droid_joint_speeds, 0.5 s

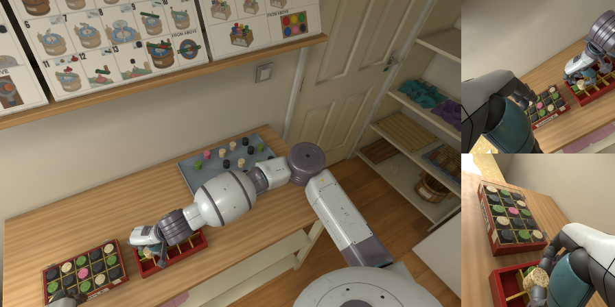R joints 134 9 -97 103 65 -58 59, 654 290 84, 3 3 -100, 70 71 4, 15, tips 24 33 133, 26 82 136, 8 55 81. L joints 98 115 -27 132 108 -76 30, 426 451 332, 0 -1 -100, -100 -1 0, 119, tips 21 14 152, 30 -130 154, 6 -130 154. Torso joints 323. Base. Camera 199 222 1024, 58 -32 -75, -47 -88 1

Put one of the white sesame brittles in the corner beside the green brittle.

[-0.04, -0.07, 0.00, 0.00, -0.07, -0.03, 0.08, 0.90, 0.000, 0.000, 0.000, 0.000, 0.000, 0.000, 0.000, 0.000, 0.000, 0.00, 0.00, -0.01, 0.00, 0.00, 0.00, 0.00, 0.00, 0.000, 0.000, 0.000, 0.000, 0.000, 0.000, 0.000, 0.000, 0.000, 0.000, 0.000, 0.000, 0.000]
